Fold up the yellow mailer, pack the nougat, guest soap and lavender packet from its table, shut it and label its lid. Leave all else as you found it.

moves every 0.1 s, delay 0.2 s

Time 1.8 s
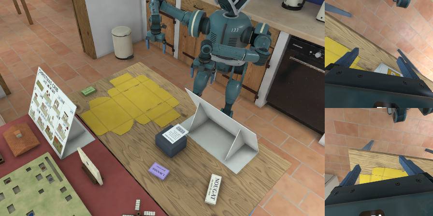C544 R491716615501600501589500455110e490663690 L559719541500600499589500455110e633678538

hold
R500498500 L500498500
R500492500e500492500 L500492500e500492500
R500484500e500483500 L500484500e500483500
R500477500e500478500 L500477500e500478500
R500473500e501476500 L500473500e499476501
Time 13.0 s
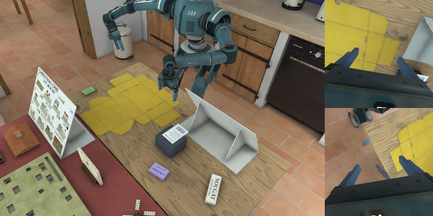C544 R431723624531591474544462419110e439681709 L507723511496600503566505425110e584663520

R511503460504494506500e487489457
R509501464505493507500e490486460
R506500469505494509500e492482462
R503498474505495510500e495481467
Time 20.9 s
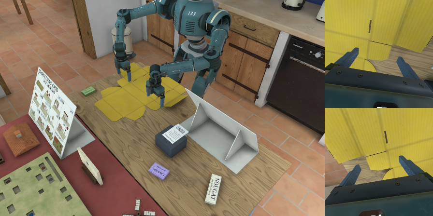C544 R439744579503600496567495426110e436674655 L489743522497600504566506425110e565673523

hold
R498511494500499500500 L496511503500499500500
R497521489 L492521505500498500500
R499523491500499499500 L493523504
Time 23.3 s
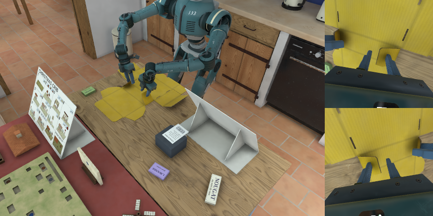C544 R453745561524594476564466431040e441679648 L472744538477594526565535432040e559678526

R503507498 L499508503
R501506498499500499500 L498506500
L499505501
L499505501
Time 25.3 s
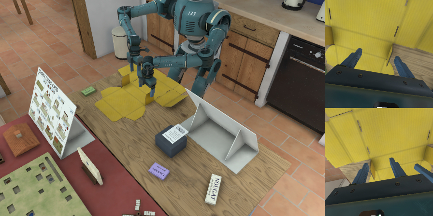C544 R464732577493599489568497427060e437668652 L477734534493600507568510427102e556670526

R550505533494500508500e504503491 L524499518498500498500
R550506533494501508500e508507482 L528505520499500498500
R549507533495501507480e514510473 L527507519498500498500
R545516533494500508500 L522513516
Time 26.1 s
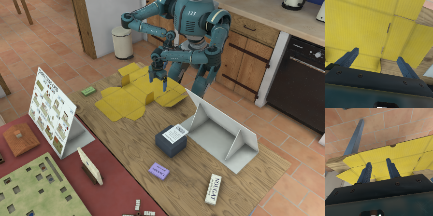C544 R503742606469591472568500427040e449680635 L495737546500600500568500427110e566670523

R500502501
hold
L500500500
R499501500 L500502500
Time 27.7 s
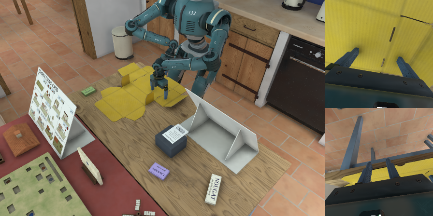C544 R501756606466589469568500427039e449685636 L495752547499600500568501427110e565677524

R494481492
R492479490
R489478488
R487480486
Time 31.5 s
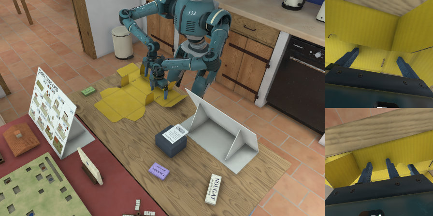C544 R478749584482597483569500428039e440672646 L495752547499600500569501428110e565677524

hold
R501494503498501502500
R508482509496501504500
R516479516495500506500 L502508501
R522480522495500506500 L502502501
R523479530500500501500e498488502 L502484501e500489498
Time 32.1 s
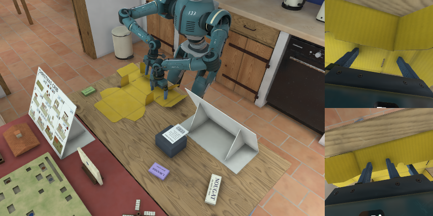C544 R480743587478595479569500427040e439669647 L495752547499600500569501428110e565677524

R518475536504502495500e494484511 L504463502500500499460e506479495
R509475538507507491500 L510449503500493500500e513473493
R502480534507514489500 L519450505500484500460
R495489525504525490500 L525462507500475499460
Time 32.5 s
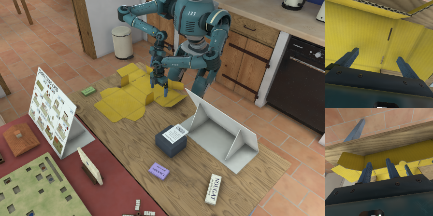C544 R488735598477595479568500427040e438665649 L496744547500600500569500427105e566673523

R491496517502535492500 L529477508500468499460
R488500513501539493500 L530490508500463499462
R487501511500539494500e496504518 L529498508500461499500
R487501511500539494500e496503520 L528502509500460499500e524500497
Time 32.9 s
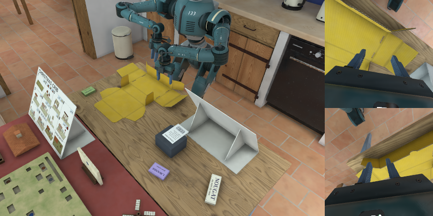C544 R486729610487599492531496405040e434665661 L507727551500600500592500461064e578665520

R487501511500540494500e496504522 L529503509500459500500e523499499
R487502511500539494500e497506523 L529503509500460500500
R488502510500536495500e497506523 L527504508500462499500
R491501507500526496500e498503518 L519502506500473499500
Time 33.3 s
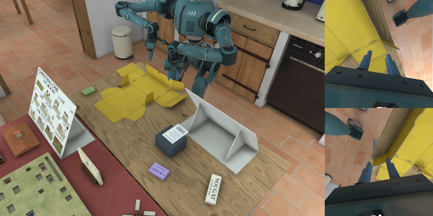C544 R481729614492600498479496402040e432666668 L518727554500600500599500513040e586665520

R495500504500515498500 L510501503500485500500
R497501503500510499500 L507501502500490500500
R498501502500509499500 L506501502500491500500
R498500502500508498500e501520509 L506501502500491499500
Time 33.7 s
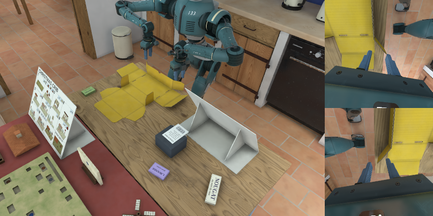C544 R477729617497600500443498418040e432667675 L527728557500600500586500552040e593666520

R498500502500508499500e504540510 L506501502500491499500
R497501502500508499500e511558509 L506501502500491500500
R497501503500508499500e516560508 L506501502500492500500
R497502503500506499500e513538506 L504501501
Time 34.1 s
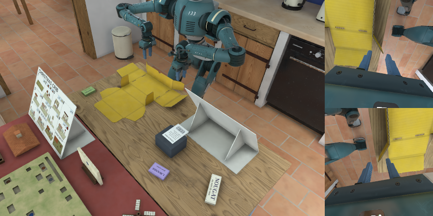C544 R476729618499600500432499427040e434683680 L530729558500600500577499564040e596666520

hold
hold
R500500500
R500503500500500501494 L500504500500499500494
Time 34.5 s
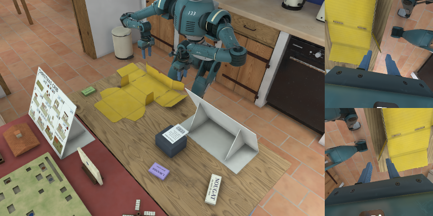C544 R475730619501600500427500432040e437692681 L531729558500600501573499568040e596666520

R500515497500502500500 L500514501500496500500
R501525495500504500500e507516500 L500525502500494500500
R500529497e508517503 L501529502499496500500
R500525499500501500466 L501525501499498500466
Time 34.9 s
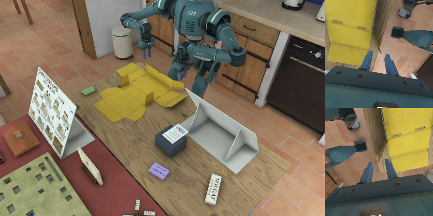C544 R475734618500600500425500433034e438696681 L531733558500600501570499571034e596669520

R500514501 L500514500
R500504500
L500500500
R503501499
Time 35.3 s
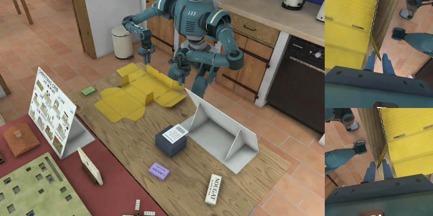C544 R475742617500600500424500435017e440699683 L531741559501600500568500573017e595672520

hold
hold
hold
R505504495500495497500 L496503505504505501500
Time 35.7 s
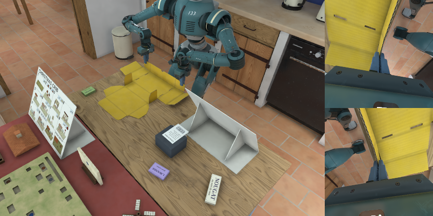C544 R473741618498600500423498436002e440698683 L532741557501600497567502574002e596672521

R497503490500488497500 L490503497504511500500
R488503484500483497500 L484502489504517500500
R482503481499481498500 L480502483503519501500
R480503481497481499500 L480502481502520502500
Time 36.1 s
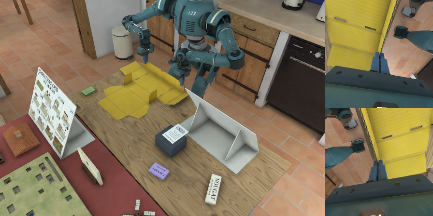C544 R472741616499600502430501428002e439697681 L530741555502600499574500567002e594671520

R483503483498478500500 L482502484502523502500e494496499
R487502485498474500500 L484502488501527501500e491496499
R490502485499470500500 L485502491501530501500e488497500
R492502484499467501500 L485502494501533501500
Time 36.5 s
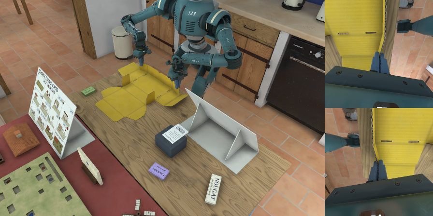C544 R465741609500600501456501410002e438694677 L522741548501600500592499540002e589670520

R495502484499466501500 L485501496500534501500
R498502484499466501500 L485501498500534501500
R500501484499466501500 L484501500500534500500
R502501484499466501500 L485501503500534500500e483497501
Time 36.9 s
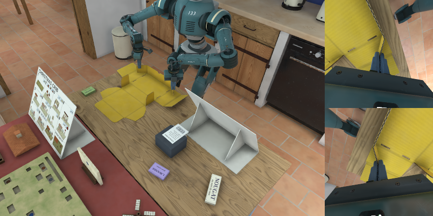C544 R463741602501600501503501400002e438692672 L515741547500600501600500493002e584670520

R504501485498466502500 L485501505500534501500e482496502
R506501485498466501500 L486501507500534500500
R508501486499466501500 L488501509500534500500
R510501487499467501500 L489501511500533500500
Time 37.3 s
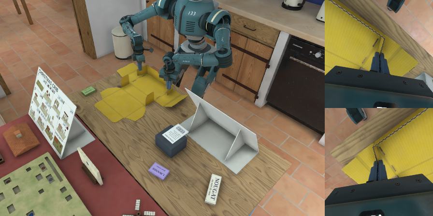C544 R465741596501600501551500414002e438691665 L509741549500600501584500446002e576669521

R512501489499467501500e501495487 L491501513500533500500
R514501490499467501500e501494487 L492501514500533500500
R515501492499467500500e502496488 L494501515500533500500
R516501494499467500500e502497490 L496501515500533500500
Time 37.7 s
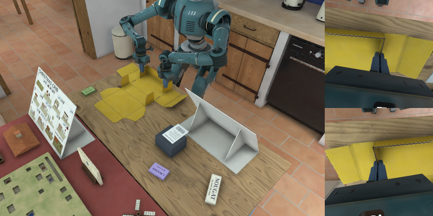C544 R469741591500600501586500450002e439688659 L504741553500600500547500412002e571669522

R517501495499467500500 L497501516500533500500
R517502497500467500500 L499501516500533500500e489497503
R517502499500468500500 L501501516500533500500e490497503
R517502500500470501500 L502501515500531500500e491498503
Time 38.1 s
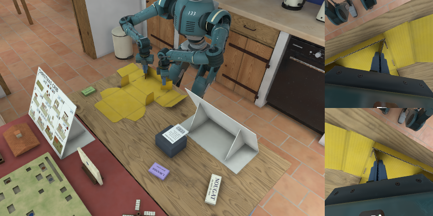C544 R475741589500600500600500498002e440687655 L503741560500600501499501400002e566668523

R514502501500475501500 L503501512500525499500e493498502
R512502502500480500500 L504501510500520499500
R511502503500482500500 L504502509499518500500
R510502503501484501500 L504502507499516500500
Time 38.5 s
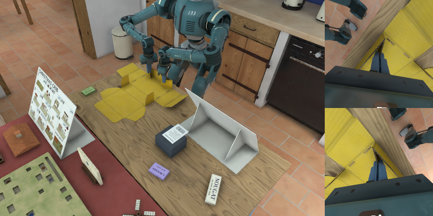C544 R481741590500600500592500539002e440686654 L504741565500600501458501409002e565667523

R508502502501488500500 L503502505500512499500
R506502501501490499500 L502502505500509499500
R505502501500493499500 L501502504500507499500
L501502504
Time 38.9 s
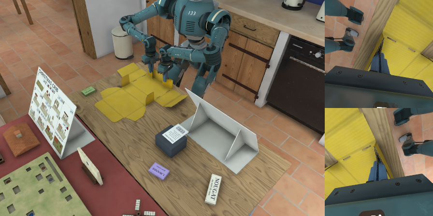C544 R483741592499600500585500553003e440685653 L506741567499600500444500417003e565667523

R505502500500495499500 L500502504501505499500
hold
R505502500500495499500
L501502504501505500500
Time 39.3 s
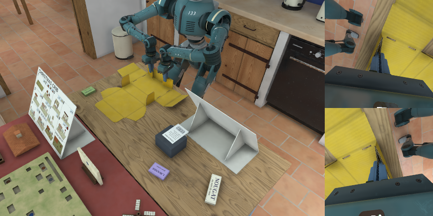C544 R483741592499600500583500556003e440685653 L506741567500600499440499420003e564667523

R505502501500495499500
R505502500499495499500
R505502500499495499500 L500502504502505499500
R503502499499499499500 L499502502502501499500
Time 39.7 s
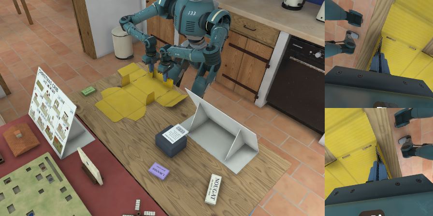C544 R483741592499600501582501558004e440685653 L506741568500600499439499421004e564667523

R498502497499511499500 L497502497501488500500
R492502495499524499500 L494502492501475500500
R486502493499533499500 L493502486501467500500e504502499
R482502494499538500500 L494502483500462500500e506501498
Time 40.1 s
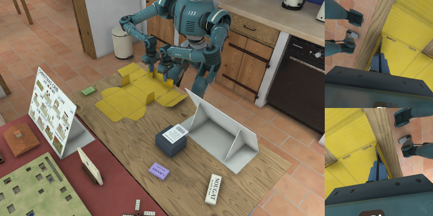C544 R483741592499600501585500552003e440685653 L506741567500600500445500417003e564667523

R481502497499539500500 L496502482500461500500e509501497
R482502499499538500500 L499502482500462501500e509503498
R482502502499537501500 L501502483499463501500e511501497
R484502504499535501500 L503502484499465501500
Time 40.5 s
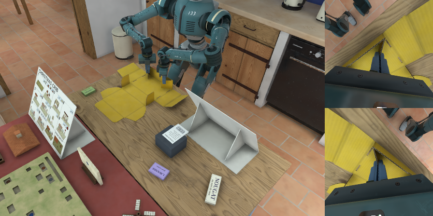C544 R476741590500600501600500495002e440688656 L503741560501600501502501400002e567668522

R485502505499532501500e497502512 L504502486499467500500
R488502505499526501500e497500511 L504502488499473500500
R493502503499515501500 L502502493499485501500
hold
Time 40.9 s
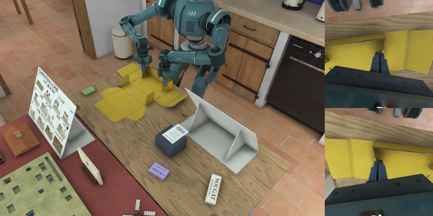C544 R470741591501600501588500452002e439689659 L505741554501600501544501410002e571668522

R498502499
hold
R498501499499501501523 L499501499499498501523
R497500500499504501500 L500500498499495501500
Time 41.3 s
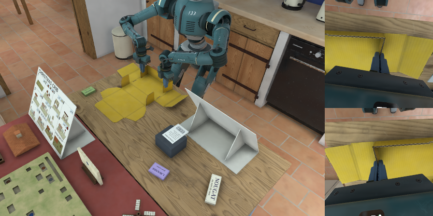C544 R469741592501600501581500441002e439689660 L506741553501600501555501417002e572669521

R497498502499507501538 L501497497499493500533
R497493502499508501500 L502493497499492500500
R497487502499507500500 L502487497500492501500
R497476502500507500500 L501476496500492500500
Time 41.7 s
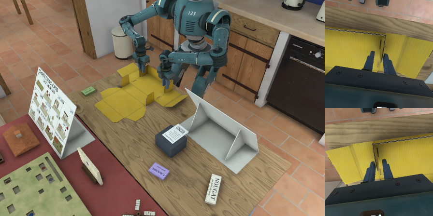C544 R467740592500600500575500434030e438689662 L506740552501600500562500422034e573668521

R497471501500507500500 L501471496500493500500
R498481501 L500481499
L500495500
R500501500
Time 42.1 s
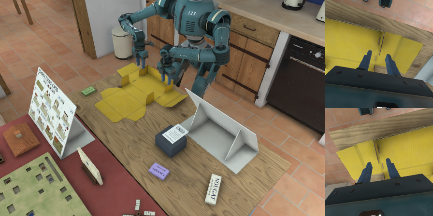C544 R466731593500600500569500428040e437686662 L506730550500600501569501428040e575665521

hold
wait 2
L500500500
R501501499
hold
